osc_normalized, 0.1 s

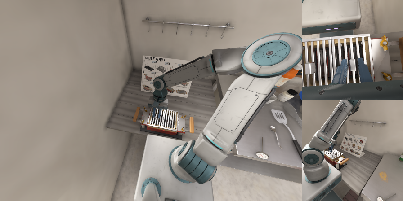R 282 183 144, -37 2 -93, 3 100 1, 23. Base. Camera -6 164 719, 56 11 -82, 19 -98 0

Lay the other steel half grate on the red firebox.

[0.000, 0.000, 0.037, 0.000, 0.000, 0.000, 0.59, 0.000, 0.000, 0.000]
